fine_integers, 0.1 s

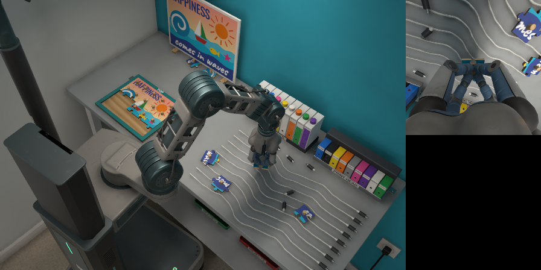R 397 -336 70, 1 -1 -100, 34 94 -1, 7, tips 0 -13 157, 12 0 157, 0 13 157, -13 0 157. Base. Camera -429 -682 1270, 51 37 -77, 60 -80 1
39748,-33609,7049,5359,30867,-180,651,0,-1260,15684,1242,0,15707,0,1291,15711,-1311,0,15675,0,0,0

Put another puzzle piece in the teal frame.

39277,-26606,6940,6312,30754,-89,0,0,-366,15207,-232,0,14903,0,-185,14907,89,0,14893,8,0,1
